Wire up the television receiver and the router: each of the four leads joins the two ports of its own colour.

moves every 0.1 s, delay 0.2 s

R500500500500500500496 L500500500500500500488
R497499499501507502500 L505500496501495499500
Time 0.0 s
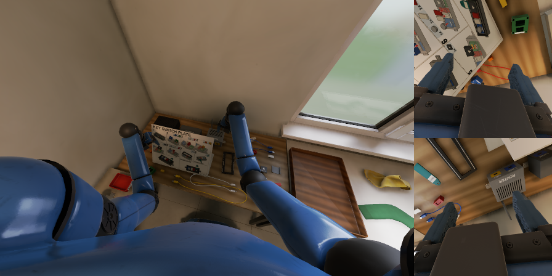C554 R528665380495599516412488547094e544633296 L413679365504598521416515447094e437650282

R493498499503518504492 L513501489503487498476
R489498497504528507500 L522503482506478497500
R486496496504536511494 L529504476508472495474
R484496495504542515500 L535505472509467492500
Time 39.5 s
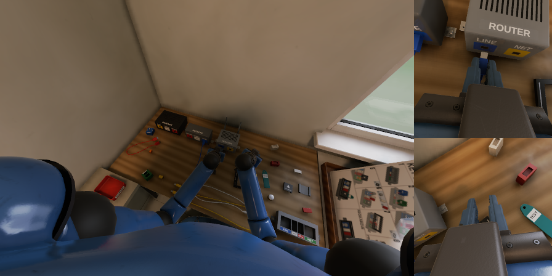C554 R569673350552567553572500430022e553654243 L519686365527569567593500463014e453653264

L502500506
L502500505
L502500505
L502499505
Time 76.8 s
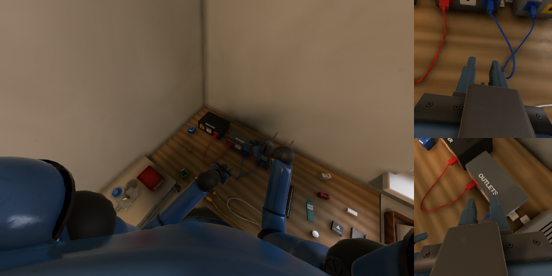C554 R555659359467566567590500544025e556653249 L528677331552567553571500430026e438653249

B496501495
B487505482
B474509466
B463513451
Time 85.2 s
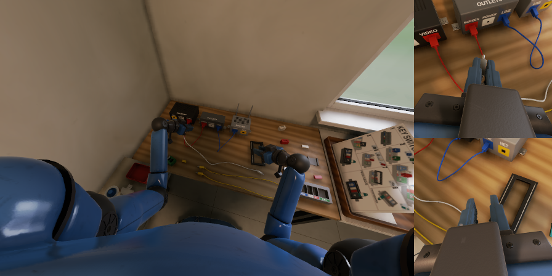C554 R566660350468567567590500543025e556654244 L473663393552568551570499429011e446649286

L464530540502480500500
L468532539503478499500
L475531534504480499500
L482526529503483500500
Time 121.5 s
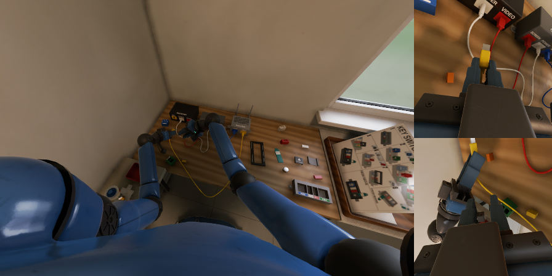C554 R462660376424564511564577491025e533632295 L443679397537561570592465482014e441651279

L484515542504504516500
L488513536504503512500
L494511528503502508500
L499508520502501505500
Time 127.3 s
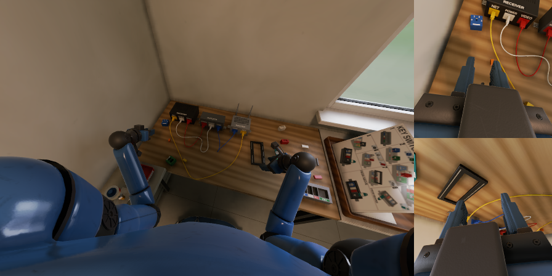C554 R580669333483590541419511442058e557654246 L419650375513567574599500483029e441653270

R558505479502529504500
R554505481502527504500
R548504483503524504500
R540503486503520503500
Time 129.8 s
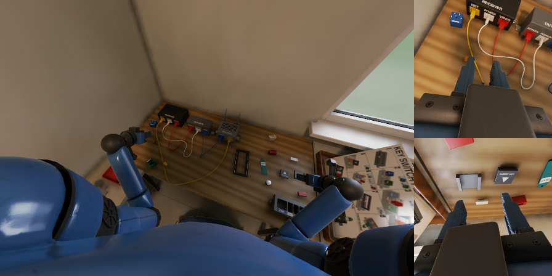C554 R624673316508587549401500516061e561654244 L418647369511567573599500484029e441653268

hold
R500500500
hold
hold
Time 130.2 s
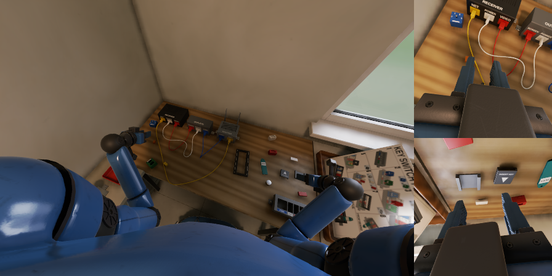C554 R624673316508587549401500516061e560654244 L417647369511567573599500484029e440653268

hold
R501498500 L501497500
R501492500e500491500 L501491500e500491500
R500484500e500482500 L500484500e500482499
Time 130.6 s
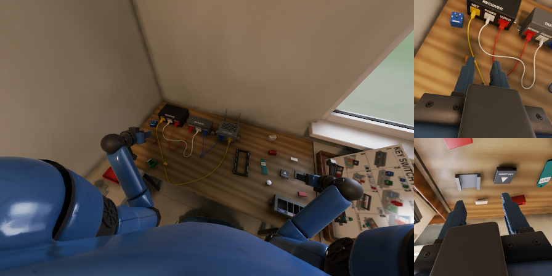C554 R624673316508587549401500516061e561654244 L418647369512567573599500484029e441653268

R499477500e500478500 L499478500e500478500
R499473499e502479501 L499474499e499479503
R500474499e502480501 L500474500e498479503
R500479500e501480500 L500478500e500480501
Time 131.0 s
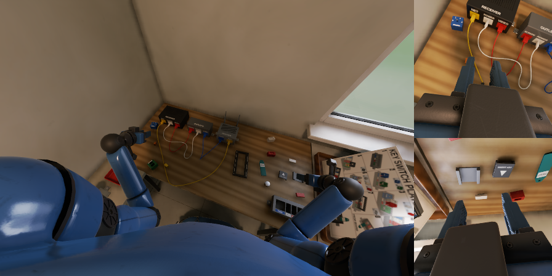C554 R624672316508587549401500516061e560654244 L417646369512567573599500484029e441653268

R501482501e500480500 L500481500e501480499
R500481500e500480500 L500481500e501480499
R500479499e500480500 L500480500e500480500
R500480499e500480500 L500480500e500480500
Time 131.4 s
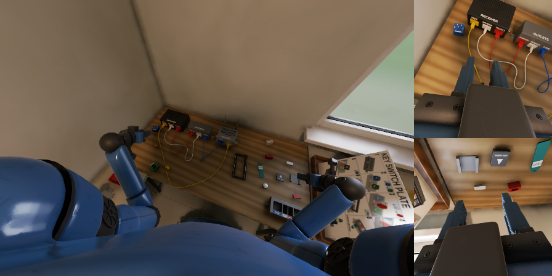C554 R624671316508587549401500516061e561652244 L417645369512567573599500484029e440652269

R500482500e499480500 L500481500e501480499
R500486500e498480498 L500486500e502481496
R500493500e498487498 L500493500e502488496
R500498500
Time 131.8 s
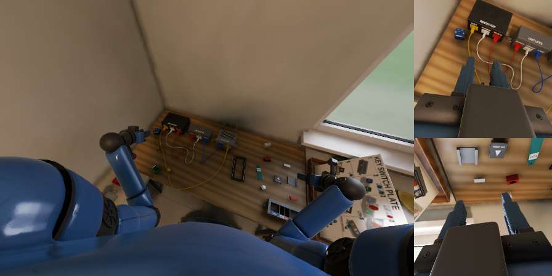C554 R624671316508587549401500516061e561653245 L417645369512567573599500484029e440653269

hold
hold
hold
R511496496502501502500 L503499500
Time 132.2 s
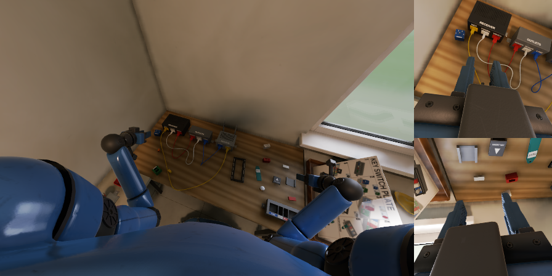C554 R624673316508587549401500516061e560654244 L417647369512567573599500484029e441653268

R523491492505502504500 L504499500
R532488488507503505500 L504499500
R539487485508503506500
R546485484509504507500
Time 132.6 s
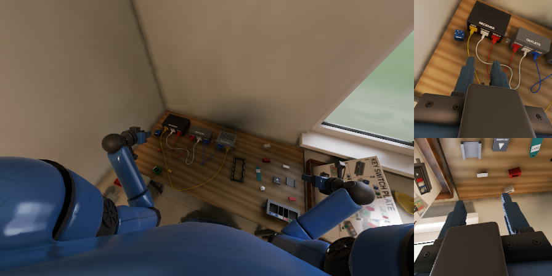C554 R633670313505584554402494518061e566653246 L419647369512567573599500484029e441653268

R550482483510505507500
R551482481511506507500
R551482481511506507500
R551482481511506507500
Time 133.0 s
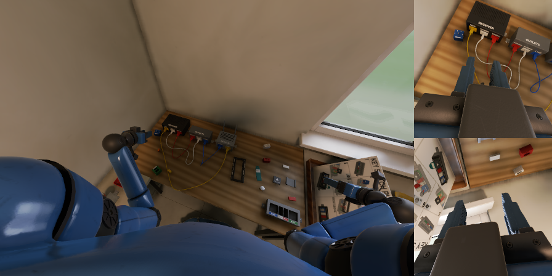C554 R654662305501575567405480523061e582649247 L419647369512567573599500484029e441653267

R551482481511507506500
R552482481511508506500
R552482481511508507500
R551482481510508506500
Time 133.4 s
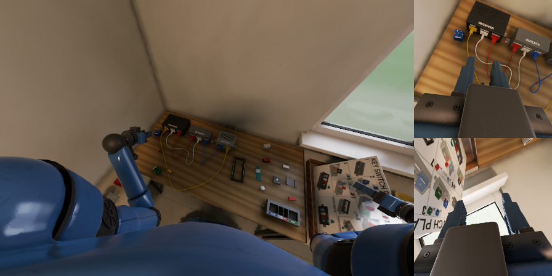C554 R674656298500564577409468527061e596643244 L419647370512567573599500484029e441653268

R549483481510508505500
R544485483509507505500
R535490488507506504500
R517503501504504502500
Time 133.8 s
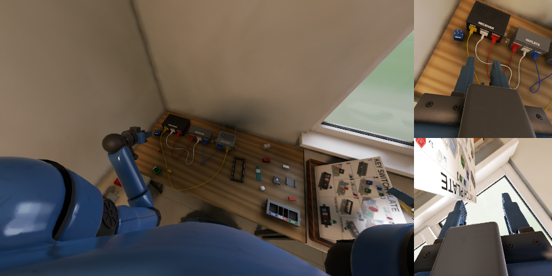C554 R696648289504550586417454531061e613632239 L419647369512567573599500484029e441653268

R500517513
R493522518 L499500500
R493519517
R495515512
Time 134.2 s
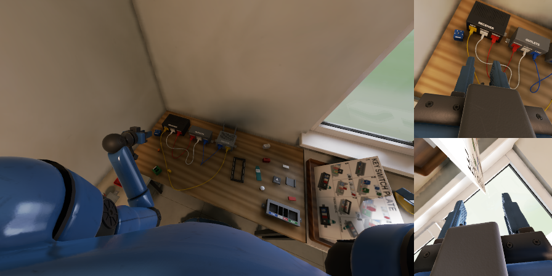C554 R702651291506546589420450532061e619626239 L419647370512567574599500484029e441653268

R496511508500500500460
R498505504500500500460
R499501501500500500460
hold
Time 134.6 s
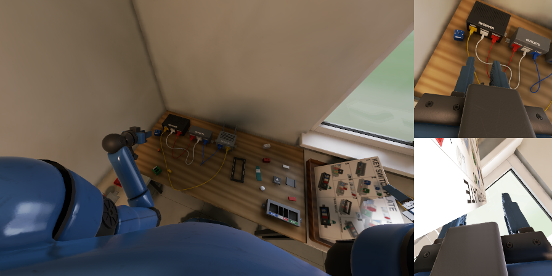C554 R700657296507546589419450532061e617628241 L419647369512567573599500484029e441653267

R500500500500500500460
R500500500500500500467
hold
hold
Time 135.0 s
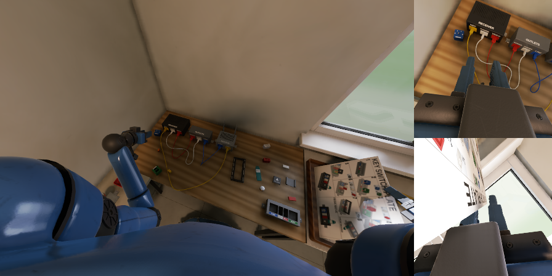C554 R700657296507546589419450532016e617628241 L419647369512567573599500484029e441653268

hold
hold
R499493500
R498486500
R497480500
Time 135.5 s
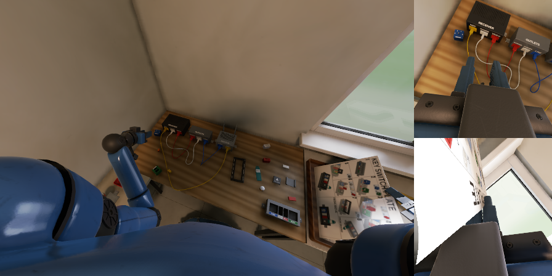C554 R700657296507546589419450532006e616628241 L419647369512567573599500484029e441653268

R496477500
R492474502501499500500
R487472504501498500500
R480472507501497500500
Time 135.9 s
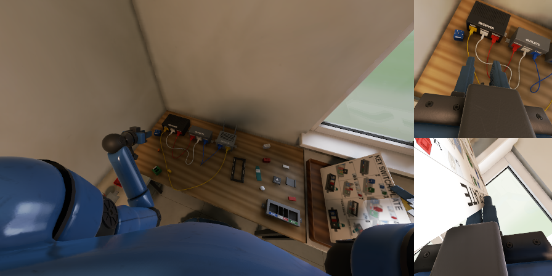C554 R699650296507546588419451532007e616629241 L419647369511567573599500484029e441653267

R473474511501495500500
R465481515501493500500
R459486518502492500500
R456491519502492500500
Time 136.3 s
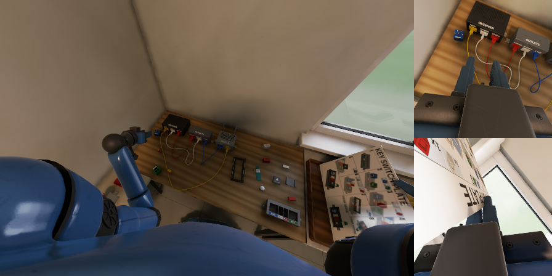C554 R691638299503546589418451528007e612632242 L419647369511567573599500484029e441653268

R455495520502492499500
R455497520502492499500
R455498520502491500500
R455498520501491500500
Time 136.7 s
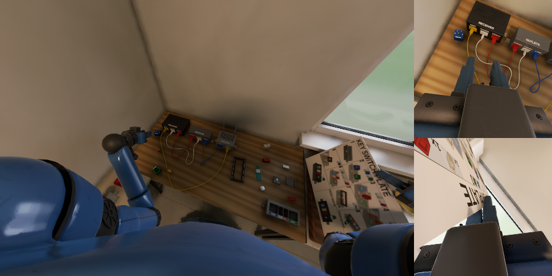C554 R672634307493544589414451518007e603639245 L419647369511567573599500484029e441653267

R455498519501491500500
R455499518501491500500
R454499517501490500500
R453498516501489500500
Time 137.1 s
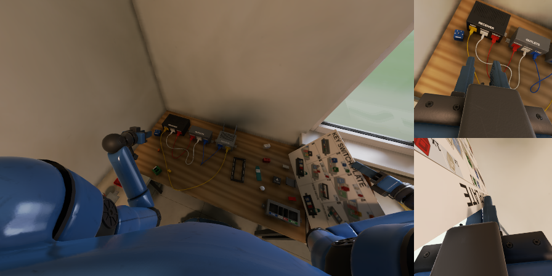C554 R650634318480543588413452504007e591645249 L419647369511567573599500484029e441653267

R453497514501489500500
R453498513501489499500
R453498512500488499500
R452497511500487500500
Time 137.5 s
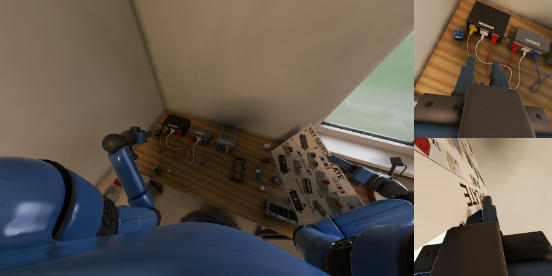C554 R632633324468542585413452491007e585648250 L419647369511567573599500484029e441653267

R452497510500487500500
R452498510500487499500
R452498510500487499500
R453498512500487500500
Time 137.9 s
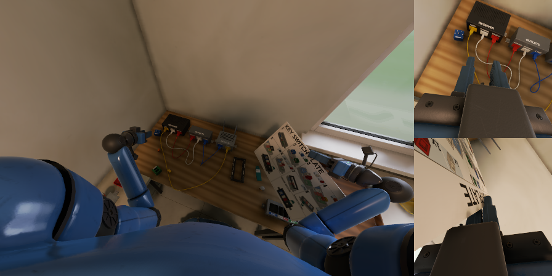C554 R610633330454543578415453475007e578650252 L419647369511567573599500484029e441653267

R454499514500488500500
R454499516501489500500
R455499518501490500500
R456499520501490501500
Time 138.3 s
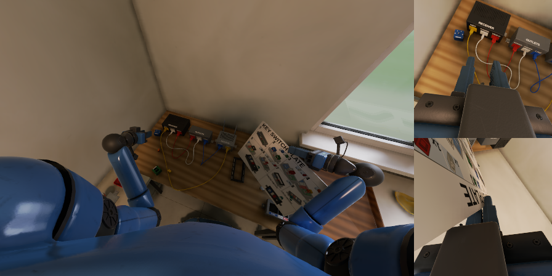C554 R589633335440543567421454459007e572651254 L419647369511567573599500484029e441653268

R457500521501490501500
R458500523501491501500
R459500524501492501500
R459500525501493501500
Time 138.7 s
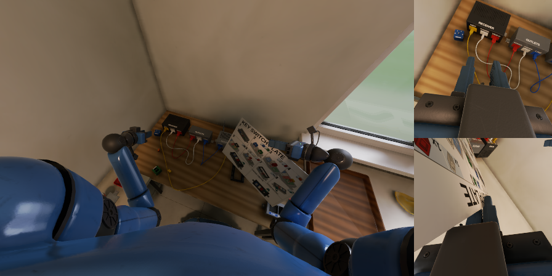C554 R569633344430542557429455446007e568651258 L419647369511567573599500484029e441653267

R459500525501492501500
R459500525501492501500
R460500525501493501500
R459500524501492501500
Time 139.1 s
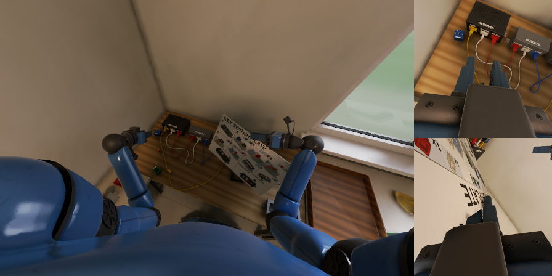C554 R550633355422540548437455437007e566649264 L419647369511567573599500484029e441653267

R459499524501492501500
R458498523500493500500
R457498521499493500500
R456497519499493500500
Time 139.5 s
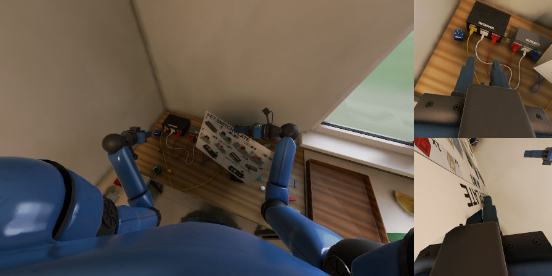C554 R532634366416538539447455428007e563647274 L419647369511567573599500484029e441653267

R456495517499493500500
R456494515499493499500
R456494514498494498500
R455493512497494498500
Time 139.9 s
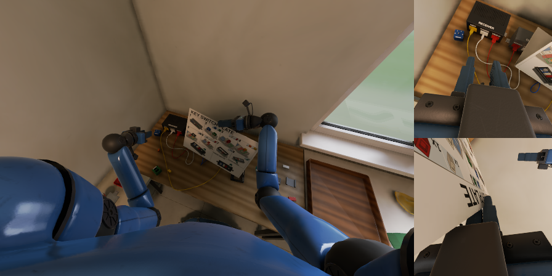C554 R512633374412539528455454423007e557642284 L419647369511567573599500484029e441653267

R455492510497494499500
R457494509498494498500
R459496508498495498500
R463500506498495498500
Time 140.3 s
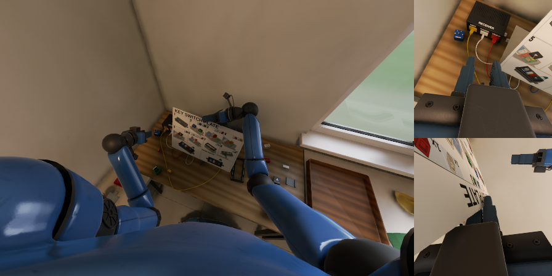C554 R492630380411542518462452421007e549635295 L419647369511567573599500484029e441653267

R469505504498496498500
R478511503498497499500
R486516501499498499500
R494517499499499499500
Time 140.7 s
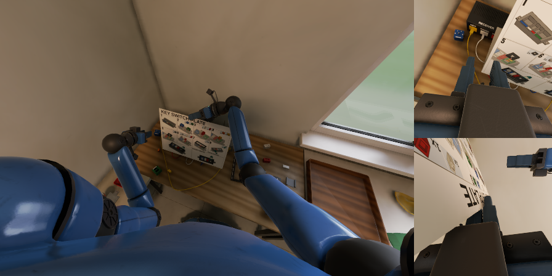C554 R475631383411545509467451419007e542627302 L419647369512567573599500484029e441653267

R500514498
R502508498
R501502499
hold
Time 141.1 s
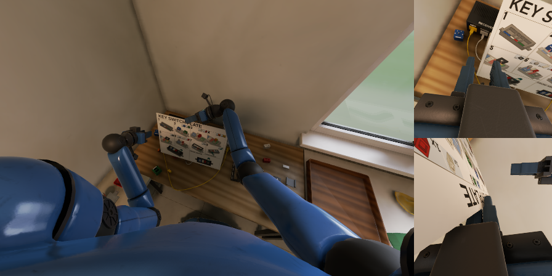C554 R471638383411546507468450419007e540627302 L419647369512567573599500484029e441653267

hold
R498501494
R496503489
R495506484
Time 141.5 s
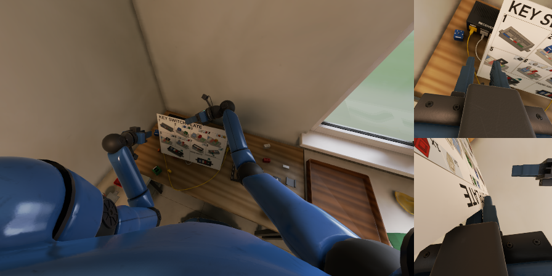C554 R471639383411546507468450419007e540627302 L419647369512567573599500484029e441653267

R494507480
R492509478
R492511479
R495517487
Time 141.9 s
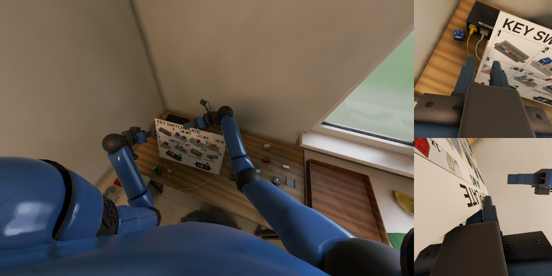C554 R468643375412546507468450419007e539632296 L419647369512567573599500484029e441653267

R499521497
R504518510
R509513520
R510510522
